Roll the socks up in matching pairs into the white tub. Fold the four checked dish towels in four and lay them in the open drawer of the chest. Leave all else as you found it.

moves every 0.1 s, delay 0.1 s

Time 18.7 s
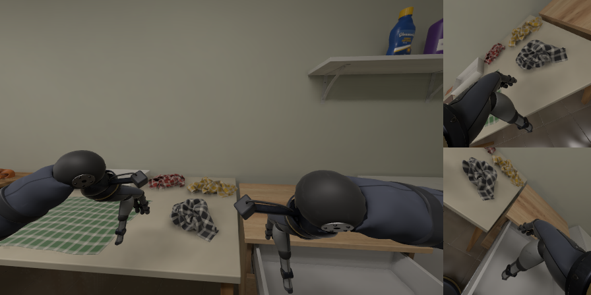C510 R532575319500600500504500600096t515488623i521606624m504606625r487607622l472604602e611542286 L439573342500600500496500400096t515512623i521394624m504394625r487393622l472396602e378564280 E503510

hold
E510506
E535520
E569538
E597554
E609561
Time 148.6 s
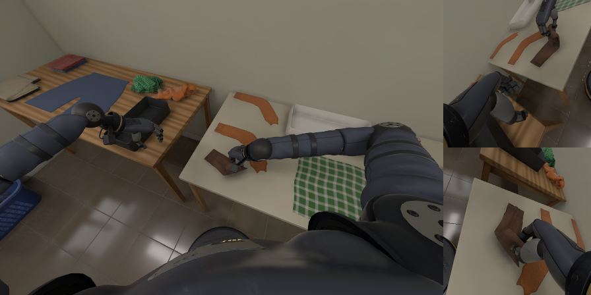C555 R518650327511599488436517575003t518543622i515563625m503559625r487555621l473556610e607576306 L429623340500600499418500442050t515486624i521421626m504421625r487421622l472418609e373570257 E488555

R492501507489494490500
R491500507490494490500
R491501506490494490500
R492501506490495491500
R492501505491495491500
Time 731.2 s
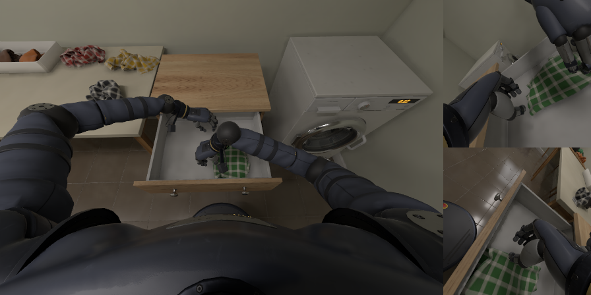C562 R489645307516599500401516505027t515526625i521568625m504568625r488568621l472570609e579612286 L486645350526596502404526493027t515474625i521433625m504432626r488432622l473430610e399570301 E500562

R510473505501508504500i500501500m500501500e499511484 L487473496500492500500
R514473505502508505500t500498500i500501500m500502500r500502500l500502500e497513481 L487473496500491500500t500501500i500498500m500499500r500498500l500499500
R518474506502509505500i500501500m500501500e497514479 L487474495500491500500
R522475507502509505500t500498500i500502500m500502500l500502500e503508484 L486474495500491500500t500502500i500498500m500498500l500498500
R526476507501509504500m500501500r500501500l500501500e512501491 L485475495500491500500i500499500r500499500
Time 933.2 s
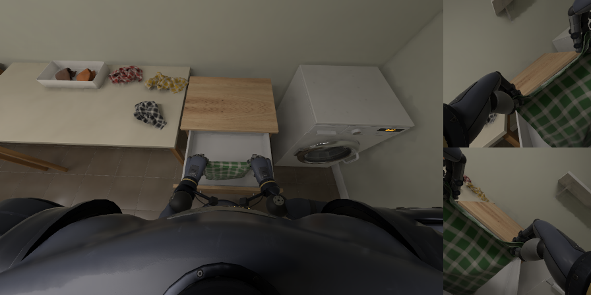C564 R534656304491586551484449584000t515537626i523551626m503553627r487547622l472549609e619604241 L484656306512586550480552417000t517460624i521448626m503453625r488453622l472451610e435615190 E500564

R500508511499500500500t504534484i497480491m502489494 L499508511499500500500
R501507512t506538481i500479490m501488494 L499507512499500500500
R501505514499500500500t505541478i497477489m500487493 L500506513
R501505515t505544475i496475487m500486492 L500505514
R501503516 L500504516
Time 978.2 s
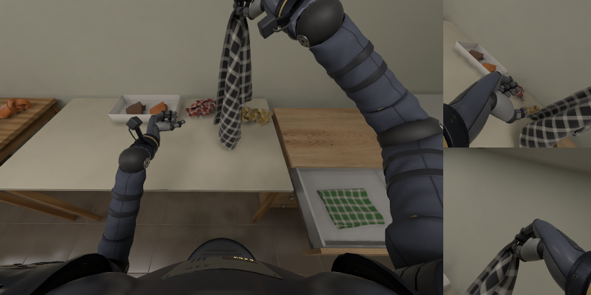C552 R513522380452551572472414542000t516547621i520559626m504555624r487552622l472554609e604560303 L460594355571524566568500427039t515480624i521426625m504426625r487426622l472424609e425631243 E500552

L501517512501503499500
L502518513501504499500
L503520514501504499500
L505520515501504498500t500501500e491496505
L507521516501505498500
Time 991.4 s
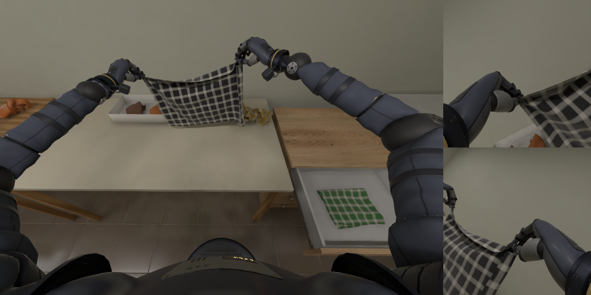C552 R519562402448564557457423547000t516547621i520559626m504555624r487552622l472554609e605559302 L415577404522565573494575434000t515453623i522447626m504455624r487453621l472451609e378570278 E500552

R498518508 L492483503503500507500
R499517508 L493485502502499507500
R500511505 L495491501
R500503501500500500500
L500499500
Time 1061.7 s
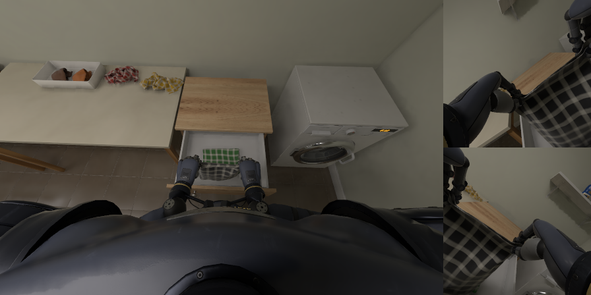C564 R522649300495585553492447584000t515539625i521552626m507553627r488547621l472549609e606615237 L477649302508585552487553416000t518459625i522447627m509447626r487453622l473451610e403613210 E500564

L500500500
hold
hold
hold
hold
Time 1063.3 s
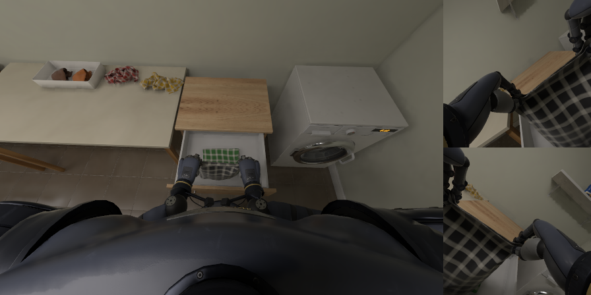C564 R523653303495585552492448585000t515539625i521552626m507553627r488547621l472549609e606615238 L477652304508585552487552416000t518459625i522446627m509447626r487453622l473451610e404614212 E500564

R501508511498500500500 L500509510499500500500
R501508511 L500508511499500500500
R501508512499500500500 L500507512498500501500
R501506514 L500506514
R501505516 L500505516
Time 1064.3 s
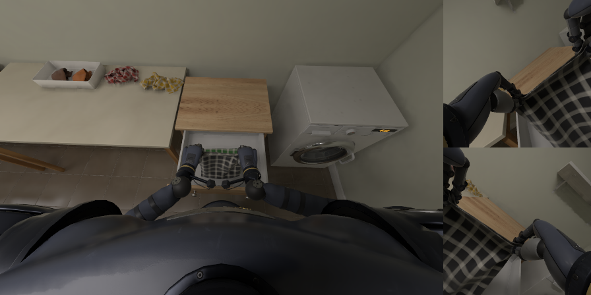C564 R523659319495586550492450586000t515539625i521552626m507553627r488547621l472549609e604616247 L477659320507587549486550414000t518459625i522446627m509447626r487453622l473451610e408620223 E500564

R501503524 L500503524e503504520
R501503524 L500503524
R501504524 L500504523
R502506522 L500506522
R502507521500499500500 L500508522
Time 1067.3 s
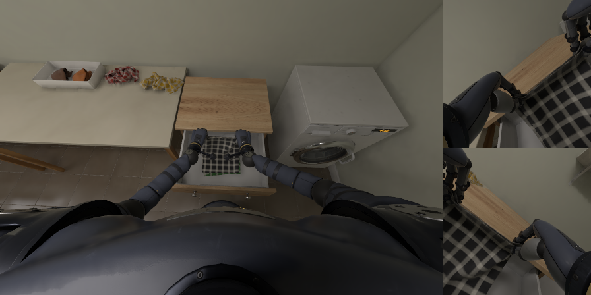C564 R524687356493586550489450586000t515539625i521552626m507553627r488547621l472549609e586620266 L478687357509587549483550415000t518459625i522446627m509447626r487453622l473451610e429627251 E500564

R500511498e497500503 L500511498e504501500
R500510497499499500500 L500511497499500500500e503501500
R500510497 L499511497499501500500e504501499
R500511496499499500500 L499511495e503500499
R500511495 L499511494e500499501
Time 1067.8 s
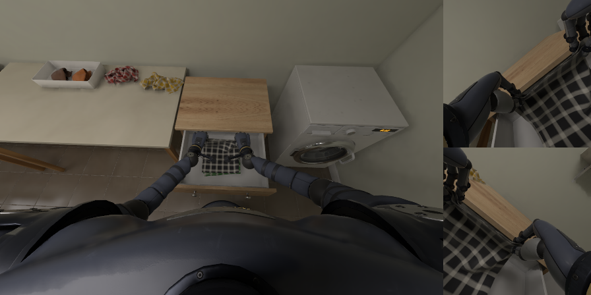C564 R524693355493587549488451586000t515540625i521552626m507553627r488547621l472549609e584621267 L478693356510587548483549415000t518459625i522447627m509447626r487453622l473451610e432628250 E500564

R500510493499500499500 L499510493499501501500e497499502
R500509492498500499500 L499509492498501501500e496499501
R500509489498500500500 L499509490498500500500e497500497
R499509487498500500500 L499509487498500500500
R500509485498500500500 L499509484498500501500
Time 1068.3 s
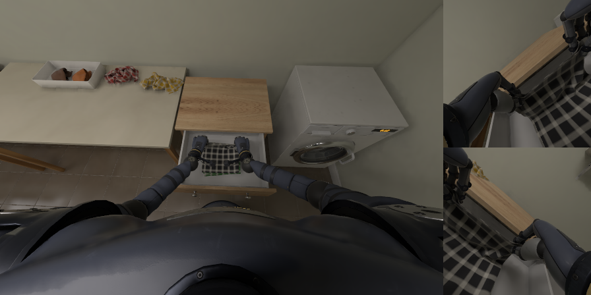C564 R524698350493589546487454588000t516540625i521552626m507553627r488547621l472549609e582622265 L478698351510588546482547414000t518459625i522446627m509447626r487453622l473451610e431628250 E500564

R500508484498500499500 L499509483498500501500
R500510483498500499500 L499510484497500500500
R499511485498500500500 L498511486
R499512486497500500500 L498513486498500501500
R499512487 L499513486498500501500
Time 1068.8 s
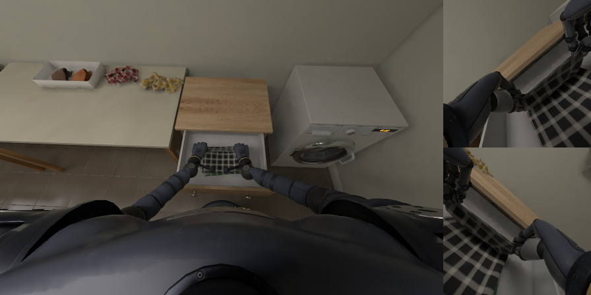C564 R523704342493590543487457589000t516540625i521552626m507553627r488547621l472549609e582623261 L477704343509590543481544412000t518459625i522446627m509447626r487453622l473451610e430628246 E500564

R500513487498500499500 L499512488498500501500
R500513487498500499500 L498513488498500500500
R499513489498500500500 L498513489498500500500
R500513490498500500500 L499513490498500501500
R500512491498500500500 L499513491498500501500
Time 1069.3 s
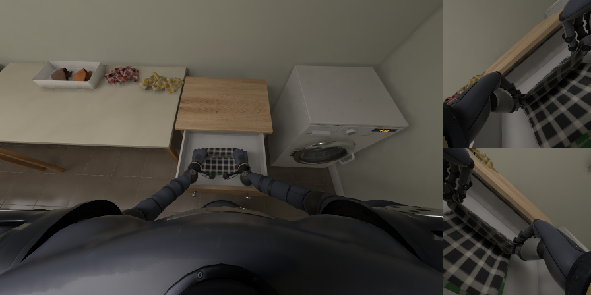C564 R523711335494592539487460591000t516540625i521552626m507553627r488547621l472549609e580625258 L477711336509592539481540410000t518459625i522446627m509447626r487453622l473451610e430629244 E500564

R500511492498500499500 L499512492498500500500
R500511493 L499511493498500500500
R500511493498500500500 L499511494498500501500
R500511494 L499511495
R500510495499500500500 L499510496499500500500
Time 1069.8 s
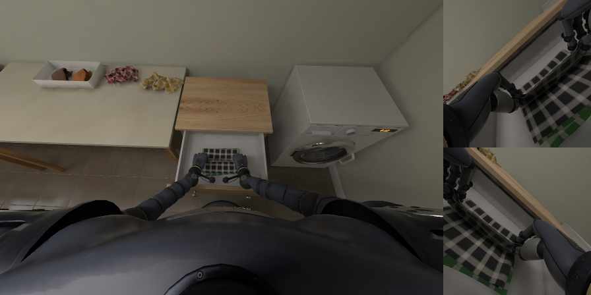C564 R523718330494593536487464592000t516540625i521552626m507553627r488547621l472549609e576626257 L477718332508593536480537409000t518459625i522446627m509447626r487453622l473451610e432629245 E500564

R500509495499500500500 L499509496499500500500
R501509495498500499500 L499509496
R501509496 L499509496498500501500
R500507497 L499507497
R500504498 L499504498
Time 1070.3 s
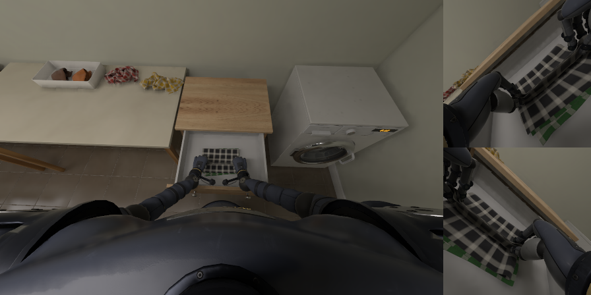C564 R522722328495594534486466593000t516540625i521552626m507553627r488547621l472549609e573627257 L477722330507594534480535408000t518459625i522446627m509447626r487453622l473451610e433629247 E500564

hold
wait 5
Rt505542476i497476488r500501500l500501500 Lt503460477i497524489m496514493
Rt502528486i499489495m498492494r499507501l498506501 Lt501473486i498514494m496508495r500494501l499495500
Rt500503496i499504498m498508498r499514501l498516501 Lt498499497i499497498m497494498r500487501l498488501
Rt499486499i499513500m498516498r500517501l500521500 Lt498516499i499486499m498485499r500484500l499480501
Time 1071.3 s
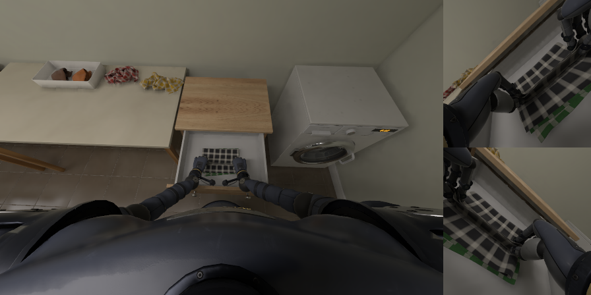C564 R522723328495594534486466593000t516540625i522554627m506553627r488548621l472550609e572627257 L477723329507594534480534408000t517458625i522446627m506448626r487452622l473450610e433629247 E500564

Rt499482500i499518500m499516499r501512500l501517499 Lt498519500i500483499m499486499r500483499l500486500
Rt499482501i500514500r501509499l502507499 Lt498519501i500486499m499487500r500489499l501493499
Rt499493500i500505499m500504500r500507499l501503500 Lt499508501i500495500m500494501l501495499
Rt500499500m499500500 Lt500501501i500501500m500497501r500498500
Rm500499500
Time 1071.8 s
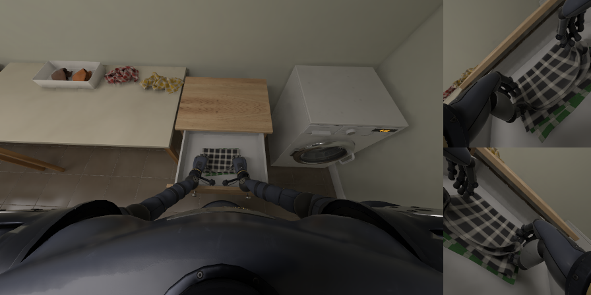C564 R523723328495594534486466593033t515523624i521571626m504570625r488567621l473570609e572627257 L476723329507594534480534408033t515477624i521429625m504431625r487431621l472432610e433629247 E500564

Ri500499500 Lm500501500
hold
hold
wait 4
R500500496 L500500496m500499500r500499500l500499500
R500500492i500501500m500501500l500501500 L500500492i500499500
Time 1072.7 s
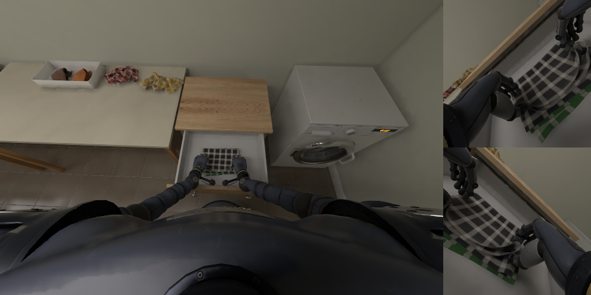C564 R523723328495594534486465593031t515524624i521569625m504569625r488570621l473572610e572627257 L477723329507594534480534408030t515476625i521431625m504431626r487431622l472429610e433629247 E500564

R500499489 L500500489
R499498489t500499500r500501500 L500499488t500501500m500499500r500499500l500499500
R499499489m500501500e506500496 L499499488
R499498489t500498500i500501500m500501500r500501500l500501500e506500496 L500498489t500502500i500499500m500499500r500499500l500498500
R500497490499500500500t500499500 L500497490
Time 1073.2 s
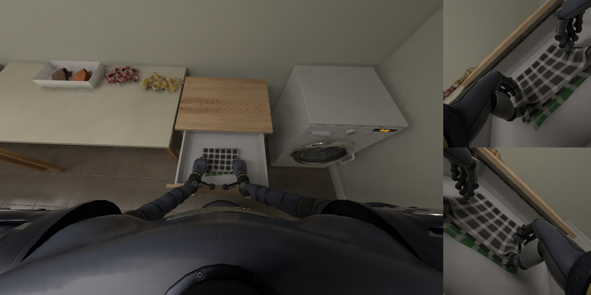C564 R522722322495594534486466593032t515523624i521570625m504570625r488571621l473573610e575627254 L476722323507594534480534408032t515477625i521430625m504429626r487429622l472427610e431629243 E500564

R500497492 L500496492
R500495495 L500495494
R499493496 L500493497
R500491498 L500491498
R500490499 L500490498
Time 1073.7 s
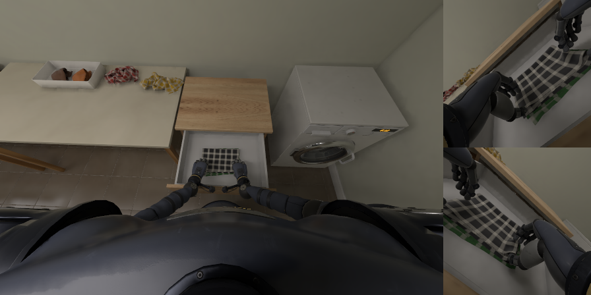C564 R522719318495594533486466593034t515523624i521571625m504571625r487571621l473573610e578627251 L476719320507594534480534408034t515478625i521429625m504429626r487429622l472426610e430629237 E500564

R500489499 L500489499
R500489499 L500489499
R500489500 L500489499
R500491500 L500491500
R500495500 L500494501
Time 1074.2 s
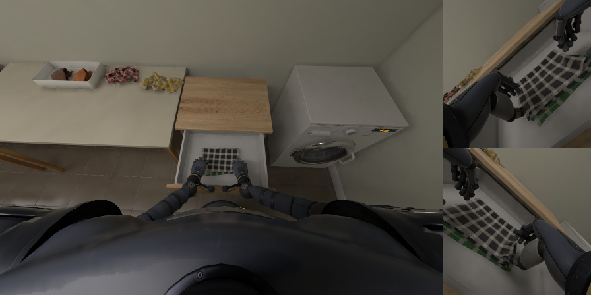C564 R522713318495594533486466593034t515523624i521571625m504571625r487571621l473573610e583626249 L476713320507594534480534408034t515478625i521429625m504429626r487429622l472426610e428628232 E500564

hold
hold
R504491502499500500500 L497492503499500500500
R508482505498499500500 L493483506498500500500
R512477507497498500500 L491477508497501500500
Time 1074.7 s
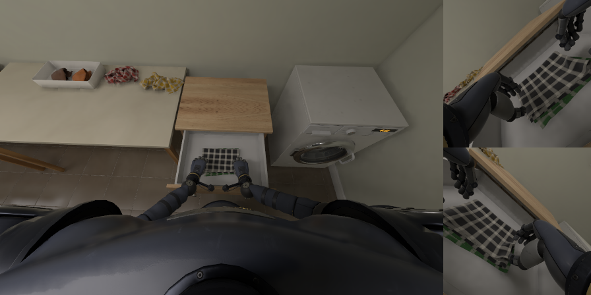C564 R523710319495595532486467594034t515523624i521571625m504571625r487571621l473573610e585625249 L476710321507594533480534408034t515478625i521429625m504429626r487429622l472426610e427628231 E500564

R512475508497498500500e526487508 L492474508496502501500
R514471509496498499500 L490470509496501501500
R516467509496498499500t500499500i500501500m500501500r500501500l500501500 L487468509496501500500i500499500m500499500r500499500
R518464509499499500500 L485465509498501500500
R519462508503500501500t500498500i500501500m500502500r500502500l500502500 L483462509502501499500t500501500i500498500m500498500r500498500l500499500
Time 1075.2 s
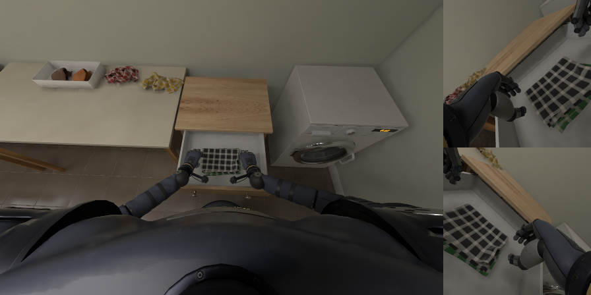C564 R532692323495596527483473595035t515522624i521572625m504572625r487572621l473574610e602616253 L469693325507596527477527407035t515478625i521428625m504428626r487428622l472426610e407621237 E500564

R520461507504500501500i500501500m500501500 L483461508504500499500i500499500
R520461507504500501500i500501500m500501500 L482461508504500499500t500502500i500499500l500498500e472482504
R519464508504500501500t500499500i500501500m500501500r500501500 L482464508503500499500
R517467507503500500500t500499500i500501500l500501500 L482467509503500499500i500499500m500499500r500499500
R515470506503500500500 L484470507503500499500
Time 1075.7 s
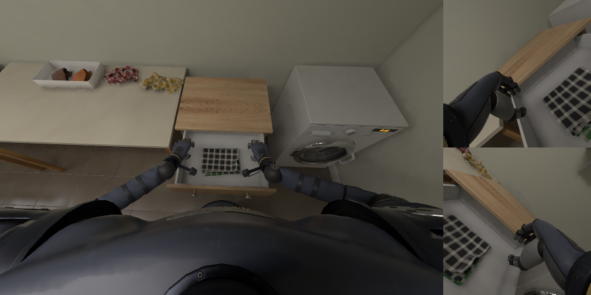C564 R541674327494594533483466593038t515521624i521573625m504573625r487574621l473575610e613607253 L460674330508594532478533408038t515479625i521427626m504427626r487427622l472424610e395613239 E500564

R514473504503500501500t500499500i500501500m500501500r500501500l500501500 L485473505503500499500t500501500i500499500r500499500l500499500
R513477503502500501500 L487476504
R511480502502500500500 L489480504502500500500
R506488502 L493488503
hold
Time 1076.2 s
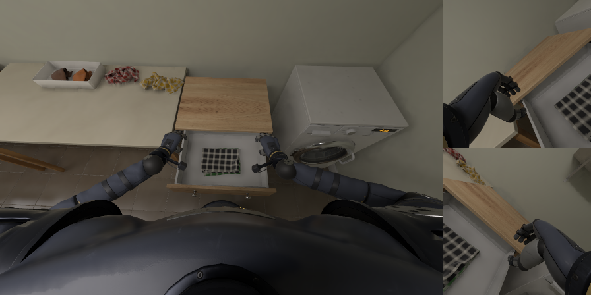C564 R548661329493593537483462591040t515520624i521574625m504574625r487575621l473576610e622598252 L453661332509593537478538410040t515480625i521426626m504426626r487426622l472423610e387605239 E500564

hold
hold
E500499
E500485
E500464
E500450
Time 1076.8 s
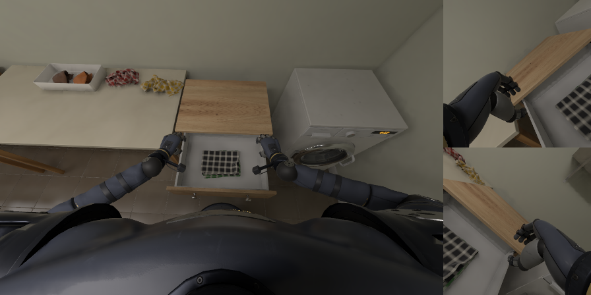C562 R548661329493593537483462591040t515520624i521574625m504574625r487575621l473576610e622598252 L453661332509593537478538410040t515480625i521426626m504426626r487426622l472423610e386605239 E500562

E500456
hold
hold
hold
hold
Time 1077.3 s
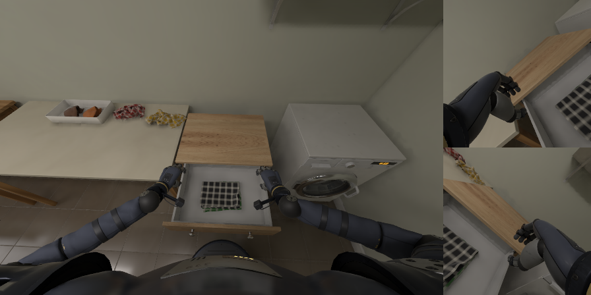C552 R548665326493593537483462591040t515520624i521574625m504574625r487575621l473576610e622602249 L453665329509593537478538410040t515480625i521426626m504426626r487426622l472423610e386609236 E500552

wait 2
R501500500
B500500503
B500500508
B500500516
B500500524
R499499500 B500500531
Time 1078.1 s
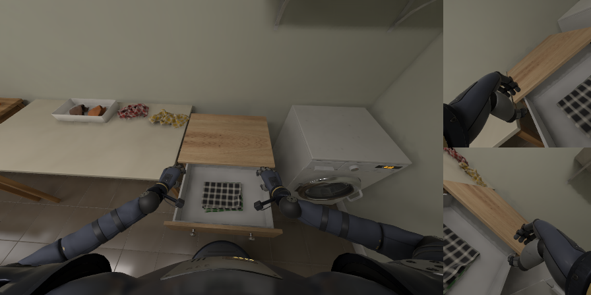C552 R548665326493593537483462591040t515520624i521574625m504574625r487575621l473576610e623601248 L453665329509593537478538410040t515480625i521426626m504426626r487426622l472423610e386609237 E500552

L499500500 B500500538
R499500500 B500500545
B500500552
R499500500 B500500558
L499500499 B500500563
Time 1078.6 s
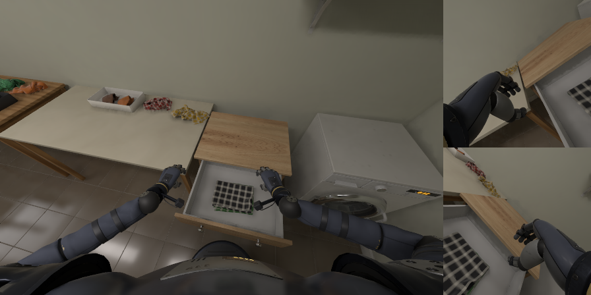C552 R548665326493593537483462591040t515520624i521574625m504574625r487575621l473576610e622602249 L452665329509593537478538410040t515480625i521426626m504426626r487426622l472423610e386609236 E500552

B500500568
B500500572
B500500576
B500500578
B500500581
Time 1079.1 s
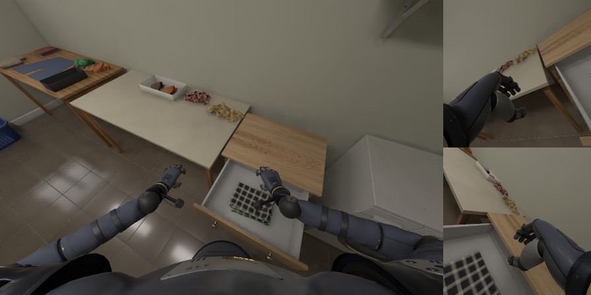C552 R548665326493593537483462591040t515520624i521574625m504574625r487575621l473576610e623602246 L452665329509593537478538410040t515480625i521426626m504426626r487426622l472423610e386609239 E500552

R499500500 B500500583
B500500584
B500500584
B500500583
B500500582
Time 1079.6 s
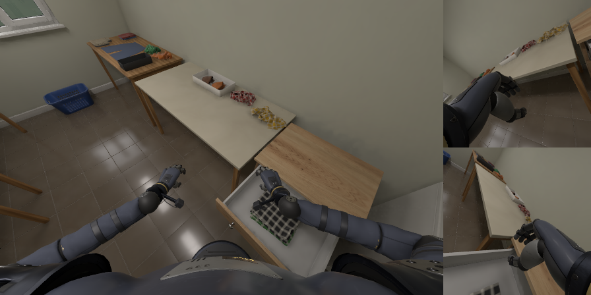C552 R548665326493593537483462591040t515520624i521574625m504574625r487575621l473576610e622602249 L452665329509593537478538410040t515480625i521426626m504426626r487426622l472423610e386609235 E500552

B500500580
B500500577
B500500573
B500500569
B500500565
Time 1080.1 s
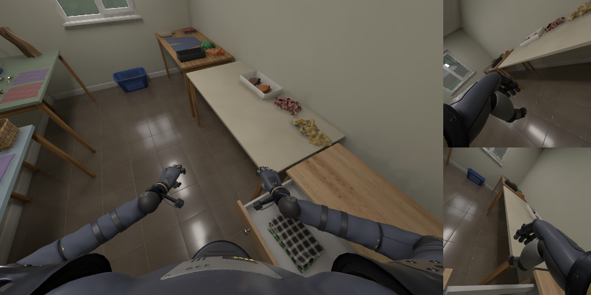C552 R548665326493593537483462591040t515520624i521574625m504574625r487575621l473576610e623602246 L452665329509593537478538410040t515480625i521426626m504426626r487426622l472423610e386609238 E500552

B500500559
B500500553
R501500499 B500500547
B500500540
L501500500 B500500533
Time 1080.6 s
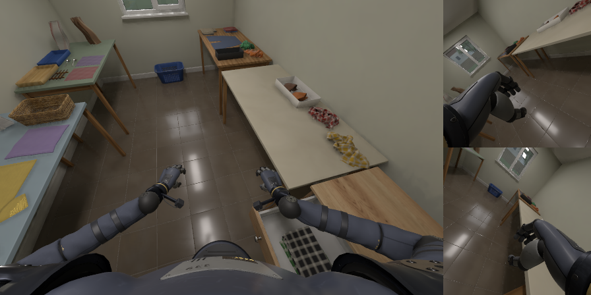C552 R548665326493593537483462591040t515520624i521574625m504574625r487575621l473576610e622602249 L452665329509593537478538410040t515480625i521426626m504426626r487426622l472423610e386609235 E500552

R501500500 B500500526
B500500518
R502500500 L501500501 B500500510
B501500503
B506500500
